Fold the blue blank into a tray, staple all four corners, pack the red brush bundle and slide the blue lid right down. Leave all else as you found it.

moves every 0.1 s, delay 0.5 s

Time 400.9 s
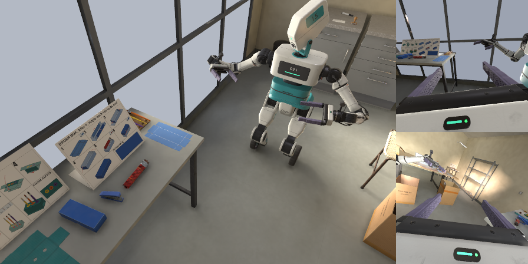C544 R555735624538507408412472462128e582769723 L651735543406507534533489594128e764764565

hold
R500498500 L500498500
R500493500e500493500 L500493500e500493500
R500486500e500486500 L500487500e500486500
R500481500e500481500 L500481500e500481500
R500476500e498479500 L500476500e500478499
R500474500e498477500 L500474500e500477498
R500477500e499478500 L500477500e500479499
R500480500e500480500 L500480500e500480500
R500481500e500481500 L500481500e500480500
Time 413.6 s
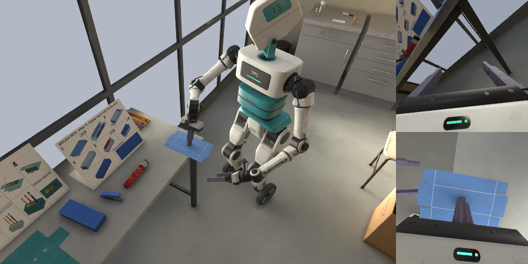C544 R489779514489598482414500550000e501731599 L523812476414546524551563558128e642755493

L502486460451510494500
L501482464452511493500
L499477469452511492500
L497473473451511492500
L495470481451511492500
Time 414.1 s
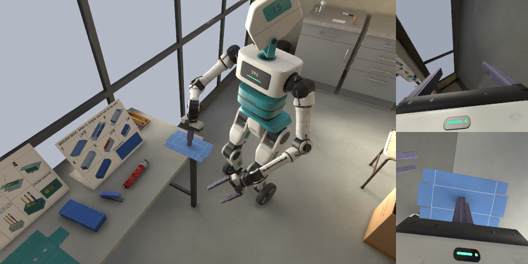C544 R489779514489598482414500550000e501731599 L525818450418555487557580479128e644752488

L494467487451512491500
L492466495452512491500
L491465500452512492500
L490466508451512492500
L489468514451512492500
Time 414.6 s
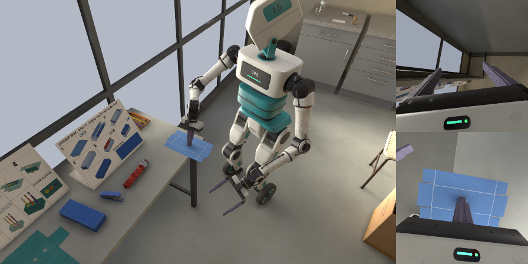C544 R489779514489598482414500550000e501731599 L525806432417538460550519416128e643754492

L489471522452513493500
L489474527452513494500
L490479533452513495500
L491483538452514495500
L493489542453515496500
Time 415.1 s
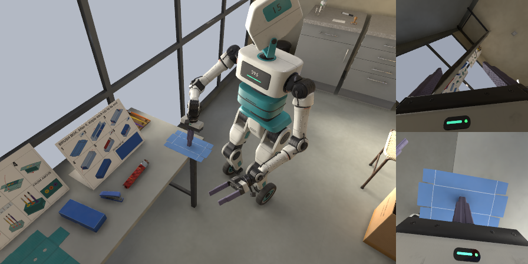C544 R489779514489598482414500550000e501731599 L521788430411511457526434429128e642756497

L495495545453515497500
L498502547454516498500e503497491
L501507549455517499500
L505513549456518500500
L509519548456520501500
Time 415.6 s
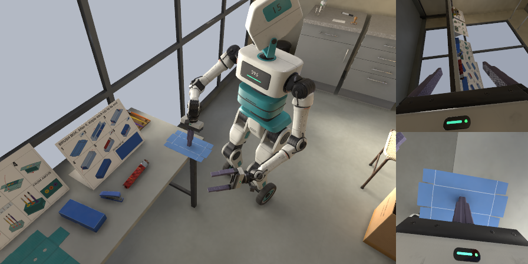C544 R489779514489598482414500550000e501731599 L515774446402491480508401508128e641756498

L514524546458521501500
L516526540464520501500
L510517524478513501500
L503506507
hold
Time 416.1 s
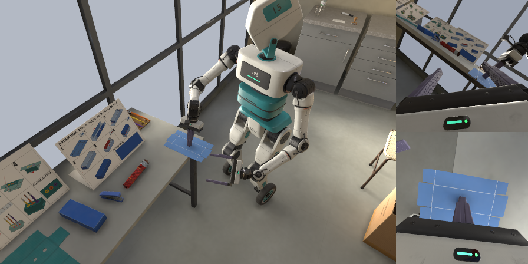C544 R489779514489598482414500550000e501731599 L515776472402493519519441578128e643755495

hold
L497505510495503500500
L493509520489507501500
L487508522490507501500
L483506520493505500500
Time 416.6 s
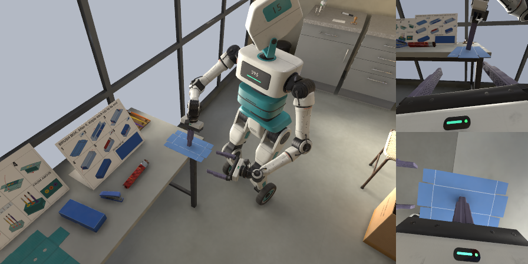C544 R489779514489598482414500550000e501731599 L521785489411508545543487589128e644753490

L478504518496502500500
L474501516
L473500516
L475498515
L483491510
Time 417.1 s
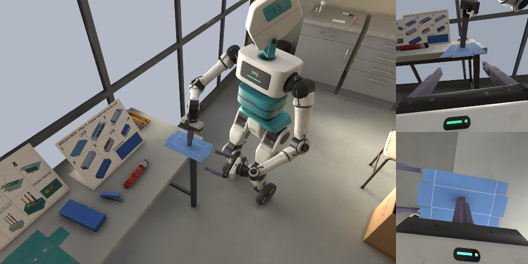C544 R489779514489598482414500550000e501731599 L518788495414512550550497587128e641754490

L492484504500500499460
L496481501500500499460
L495481502500500500460
L494486504500500500460
L494489504500500500475
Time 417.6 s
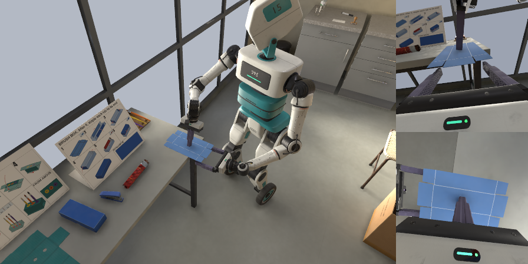C544 R489779514489598482414500550000e501731599 L505788505415513551552500586128e630755493

L496494502
R501503500500499499500
R502494499500492499500
R502483498500485500500
R500475498500482500500
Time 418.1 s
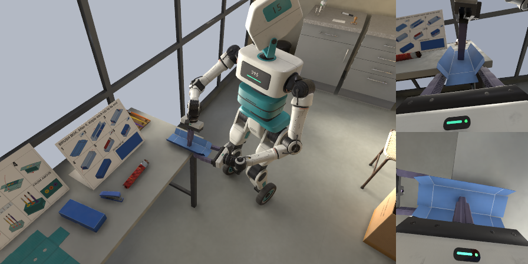C544 R489779514489598482414500550000e501731599 L502779507415514551552500586088e630753490

R500474498500481500500
R498476499500481500500
R497479500500482500540
R494484502500482500540
R491490505501481500540e495493502
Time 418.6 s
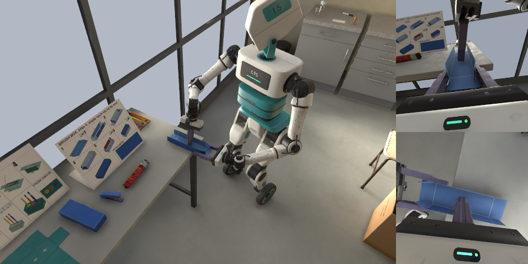C544 R489776514492598481408500540000e499729599 L501778507415514551552500586074e630753489

R488496508501481500540
R485499509500482500540
R483500510500482500540
R483501511500482500540
R484501511500481500500
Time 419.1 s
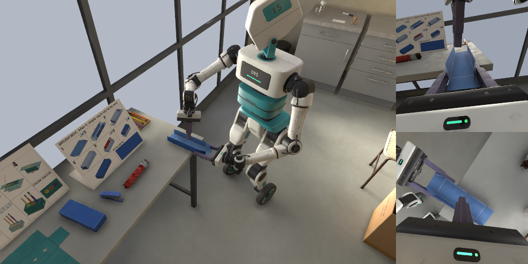C544 R488764514498598479400500506004e494722599 L501778507415514551552500586074e630753489

R483501511500481500500
R483502511500482500500
R483502511500482500500
R483501511500482500500
R483501511500481500500
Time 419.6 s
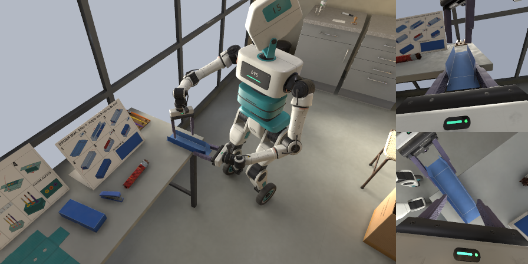C544 R480763519506598480404500471104e491718602 L501778507415514551552500586074e630753489

R483501511500481501500
R484501511500482501500
R483501512500482500500
R484501511500483500500
R490501506500489500500
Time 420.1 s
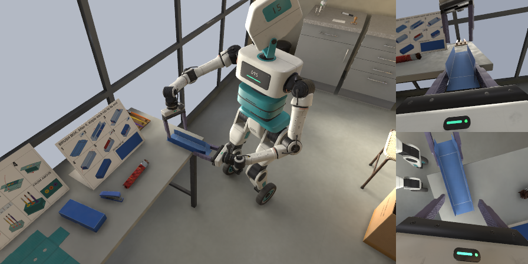C544 R471763525513598483420500440104e489714604 L501778507415514551552500586074e630753489

hold
R500500500
hold
R500502501
R500513501
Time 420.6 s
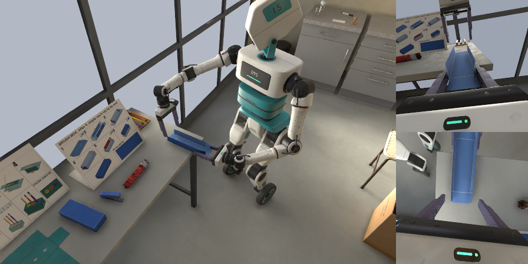C544 R462764531518598488445500416104e487709603 L501778507415514551552500586074e630753489

R500525500
R501531500
R500528500
R500518501
hold
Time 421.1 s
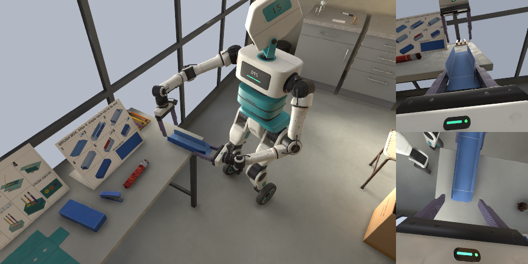C544 R461764532518598489448500414104e487709603 L501778507415514551552500586074e630753489

hold
R500499500500500501460
R500500500500500500460
R500500500500500500460
hold
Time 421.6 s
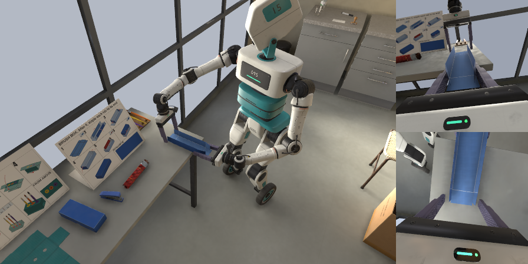C544 R461777532518598489448500414104e489713602 L501778507415514551552500586074e630753489

R500500500500500500460
R500500500500500500460
R500500500500500500460
R500500500500500500460
R500500500500500500490
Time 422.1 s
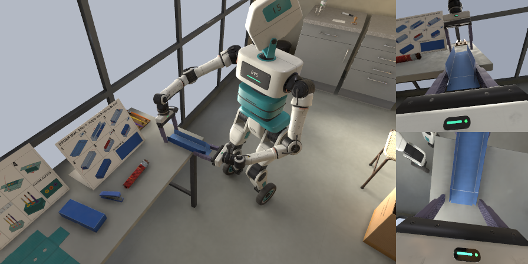C544 R461777532518598489448500414098e489713603 L501778507415514551552500586074e630753489

R500500500500500500487
hold
hold
hold
hold
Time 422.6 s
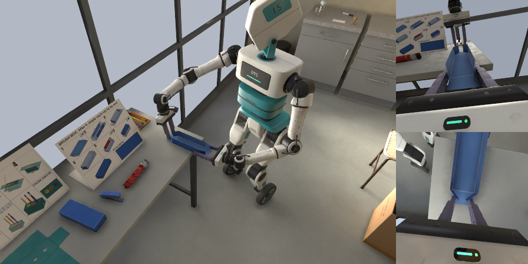C544 R461777532518598489448500414028e489713603 L501778507415514551552500586074e630753489

hold
hold
hold
R503500498
R506500496
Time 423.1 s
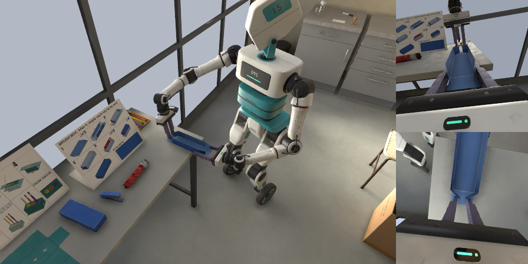C544 R461777532518598489448500414017e489713603 L501778507415514551552500586074e630753489

R508500496
R508500496
R507500496
R507500495
hold
hold
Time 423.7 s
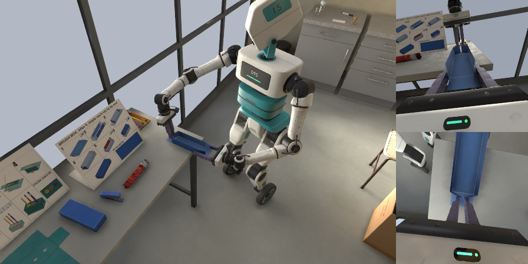C544 R463777531518598489448500414015e489714603 L501778507415514551552500586074e630753489

hold
R500500500 L499500500500500500490
hold
hold
hold
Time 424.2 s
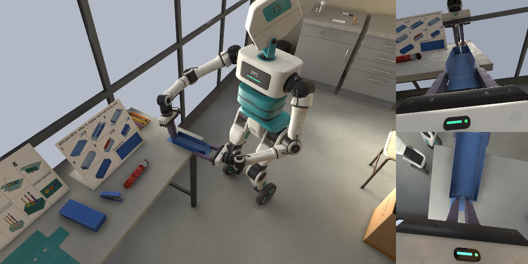C544 R466777529518598489448500414015e490714602 L501778507415514551552500586074e630753489

hold
hold
R497500502
R491499505e501501499
R488494507
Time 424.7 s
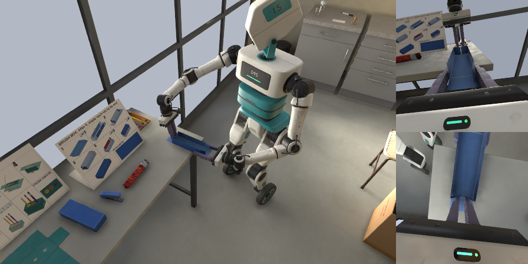C544 R466777529518598489448500414015e490714602 L501778507415514551552500586072e630753489

R489487507
R489479506
R491474505
R494478504
R498489502
hold
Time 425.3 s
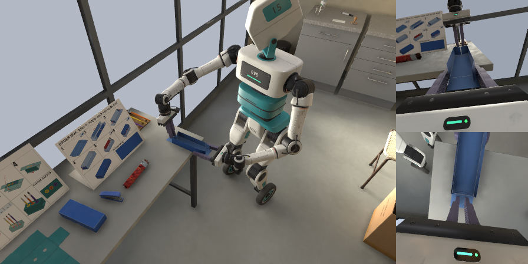C544 R463776531518598489448500414015e490714602 L501778507415514551552500586072e630753489

R500500500
hold
R498494501500501499540 L501492500
R494484503499501498540 L501479500
R491477505498502498540 L504471499499499497500
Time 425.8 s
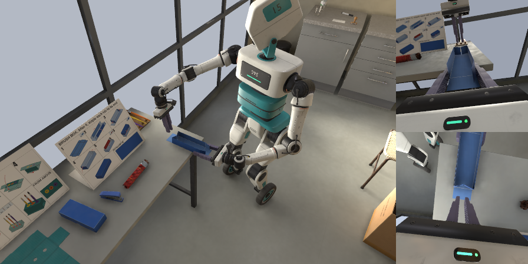C544 R459766533518598489448500414015e487709603 L501778507415514551552500586072e630753489

R490475505497502497540 L510470498497497492500
R493475503497502497540 L515471498495496488500e519473458
R497476499497502497540 L518472498495496487500e515474464
R501479496497503496540 L519474498496496486500e509480475
R506483491495503494540 L520474498495495485500e503485483
R511487486494504494540 L520472496494494484500
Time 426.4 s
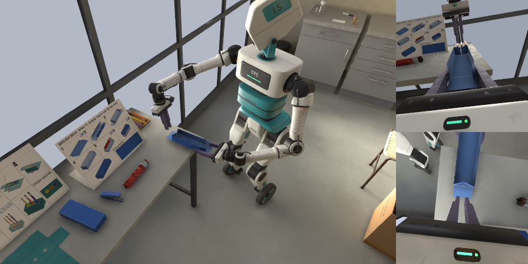C544 R457760534520597487447499415015e486706603 L501770507415516550551500586072e633751484

R516490482494504494540 L521473496494493483500
R519492480494504493533 L521474498494493483500
R520493479494504493500 L521476500494494483500
R520493479494504493500 L520478503494494484500
R521493479494504493500 L518481505496491486500
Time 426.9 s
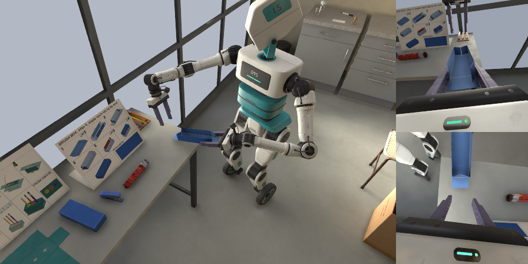C544 R456748533526594479443498418074e485702603 L511755506418542540543498590072e639739468

R520493479494505494500 L516484506498488490500
R520492478494505494500 L513486506499485493500
R520493479494504493500 L512488507500483495500
R519494480494504493500 L511489508500482496500e468492505
R518497481494504493500 L511490509500482497500e466482501
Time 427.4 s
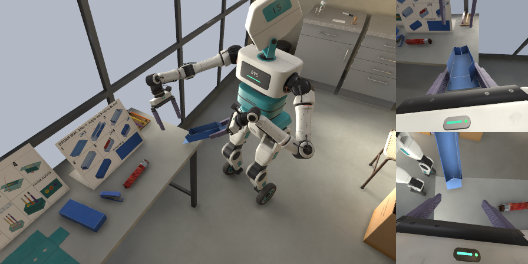C544 R466743522535587467436496423128e486705602 L523741505431568523530498595072e628731460

R518499482494504493500 L511491510500482497500e464475499
R516503485494504493500 L511492511501482497500e461471503
R514506488493505494500 L511492513501482496500e459464503
R512509489493505494500 L511492514501482496500e460446500
R511512491494504493500e511521505 L511493513501482496500e463433501
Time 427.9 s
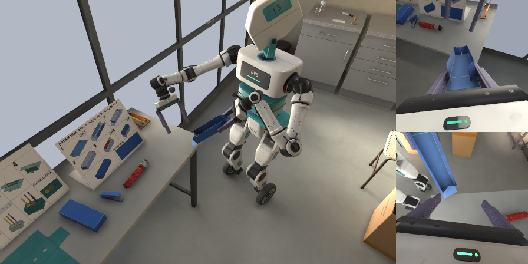C544 R476740511542579454429497429128e488710601 L530734509436577503501498600072e612727461

R511514492494504493500 L512493512501481496500e467432507
R511515492494504493500 L513493512501481496500e471440514
R509512493494504494500e505511503 L511493510501484497500e478452517
R505508496e506510504 L506496506501491499500e489474511
hold
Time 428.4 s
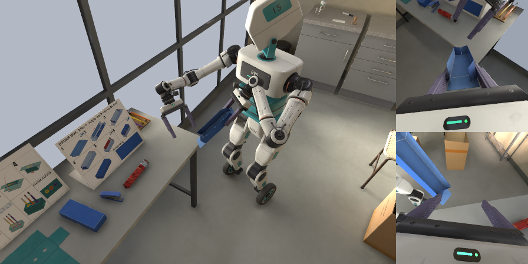C544 R485742503546567442423497436128e492719603 L536729515443580482467498595072e591707462

L501500500
L500499500500500500500
L500500500
B500500501
B502500506
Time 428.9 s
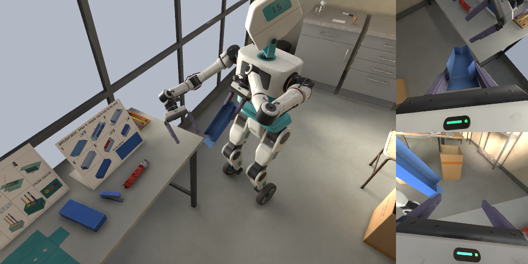C544 R489748499549556433419500441128e497727605 L542725520455583467441500581072e578680468

B505500514
B509500523
B512500532
R501500499 B515501540
B518501548
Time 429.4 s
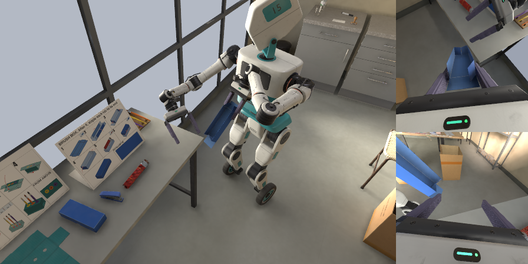C544 R489748499549556433419500441128e497728605 L542726520455583467441500581072e578680468

B520501555
L500500499 B522501562
R500500499 B525502567
B527502572
B528502575
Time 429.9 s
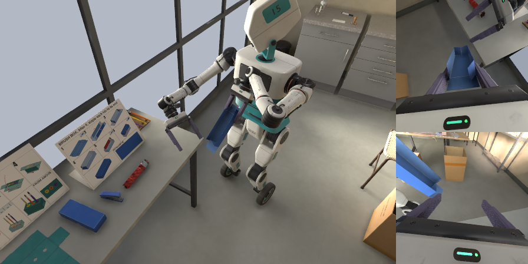C544 R494748484555556438425500434128e491728591 L544726511458583463434500575072e585680462

B529502578
L501500500500499500500 B530502580
B530502582
B530502582
B529502580
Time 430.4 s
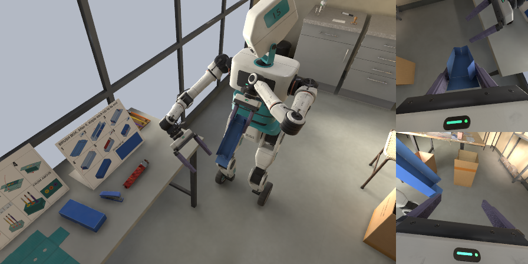C544 R510748451568556453443500418128e482728553 L552725488468583454418500557072e604680451

B529502578
B528502575
B526502571
B524502566
B523501561
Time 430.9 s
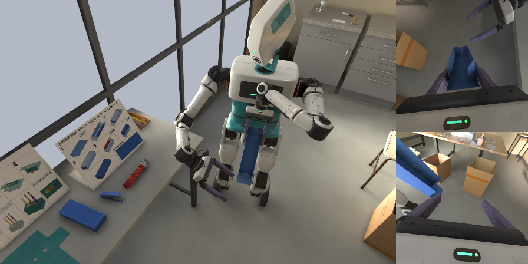C544 R541748415579556476471500404128e483728504 L570726464484583446404500528072e630680444

B520501554
R499500500 L499500500 B517501547
B514501539
B512500531
R499500500 B509500523
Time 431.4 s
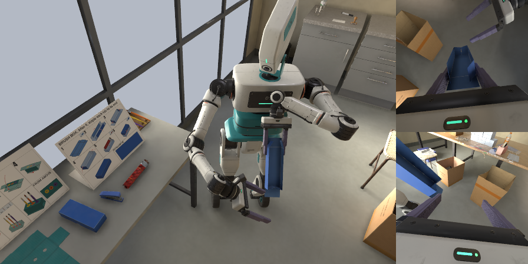C544 R578748393583556499499500400128e498728462 L593726447499583444400500501072e656680445

B505500514
R499500500 L499499500500501500500
B504500496
R499500500 B510500487
L500501499 B517499478
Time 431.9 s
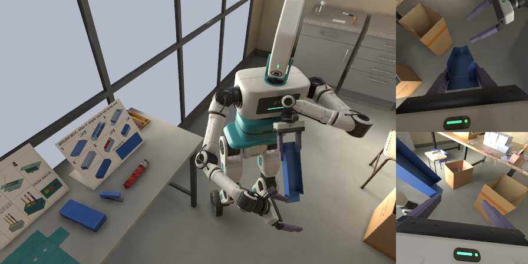C544 R603748384582556513515500401128e512728439 L608726440509583445401500484072e671680449

R499501499 B524499471
B531499463
B537499456
B542498449
L499500499 B547498442
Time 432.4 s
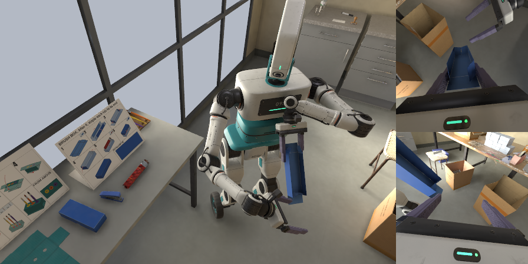C544 R605748381582556513516500401128e513728436 L609725438509583445401500484072e672680446

R499500500 B551497436
B555496431
R499500500 B559496427
B562496424
B564495421
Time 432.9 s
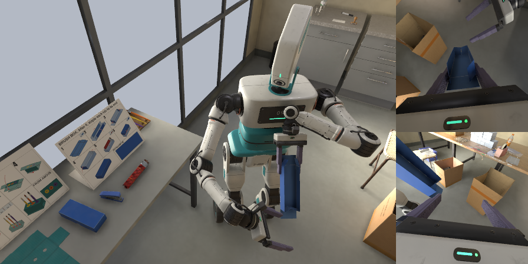C544 R586748363583556501501500400128e503728431 L599725418500583444400500499072e662680418

L499500500 B565495419
B566495418
B566495418
B565495418
B564495420
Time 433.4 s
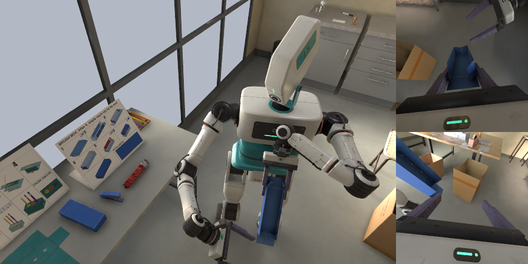C544 R547748339580556479475500403128e485728426 L574725388486583446403500525072e635680371

B562495423
B560496426
B556497430
B552497435
B548497441
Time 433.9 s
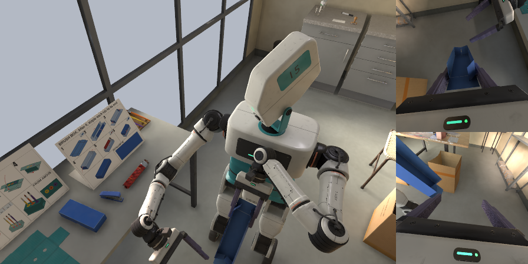C544 R495748325570556455446500416128e463728427 L536726363470583453416500554072e589680328

B543498447
B538499453
R501500500 B532499460
L501500500 B525499469
R501500500 L501500500 B519499477
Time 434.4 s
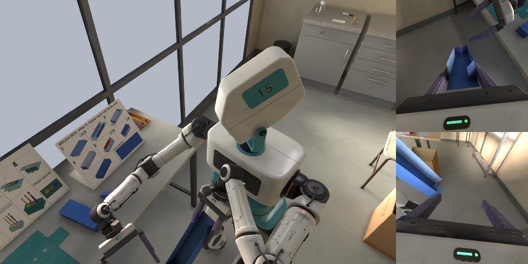C544 R447748326555556438425500434128e444728433 L497726352458583463434500575072e539680304

B512500485
R501499499 B505500493
B501500494
L501499500 B500500486
B501500474
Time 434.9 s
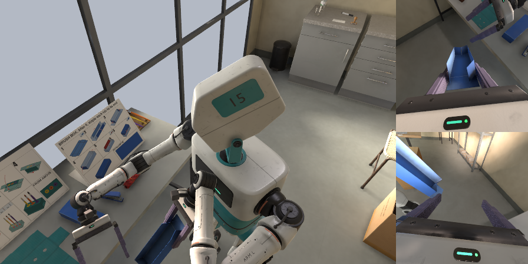C544 R419748333544556430415500447128e434728439 L473726350453583471447500585072e505680296

B502500463
R499500501 B502500453
L500500501 B502500444
R500500501 B502500436
B503500430
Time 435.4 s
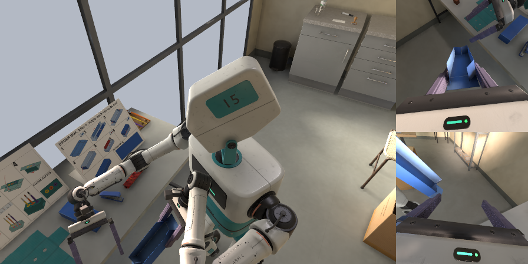C544 R414748337541556428413500451128e433728442 L468725352451583473451500587072e498680296

B503500426
R500500500 B502500423
B502500422
B503500423
B503500426
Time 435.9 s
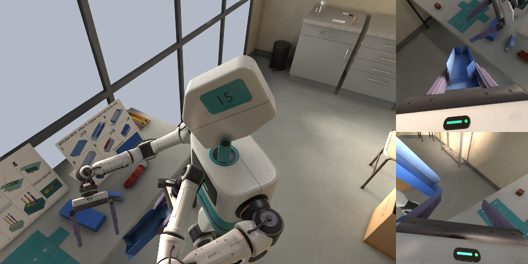C544 R403748361526556421405500468128e442728460 L460725366447583482468500595072e479680305

B502500431
B502500438
B502500445
B501500454
B501500464
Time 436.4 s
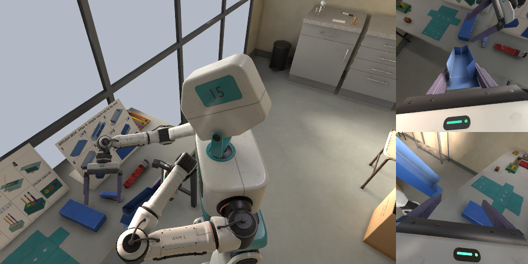C544 R397748401503556417400500497128e463728485 L452725389444583498497500600072e453680326

R500500499 B501500475
B501500487
R499500498 L499500499
hold
hold
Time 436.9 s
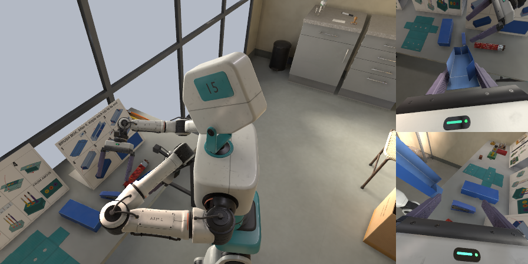C544 R400748433484556419402500519128e483728500 L451726409445583511519500598072e438680347

hold
hold
R500500500500500500460 L491512496500500501500e499493487
R500500500500500500460 L481523493500499503500e499487479
R500500500500500500460 L477527491500499503500e500484477
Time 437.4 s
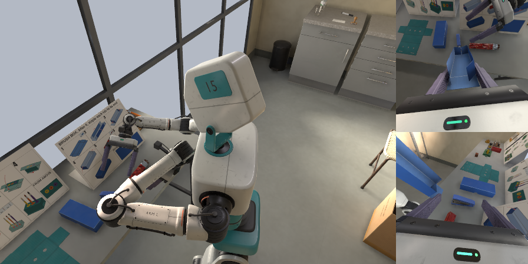C544 R401748439480556419403500524128e487728502 L451725412446583513524500597072e435680351

R500500500 L478525493500499503500e501484483
R500500500500500500460 L482519496e501494489
R500501499500500500460 L488514500e499503492
R499503497500500500460 L497513500e499507498
R499505494500500500460 L505514499e499508504
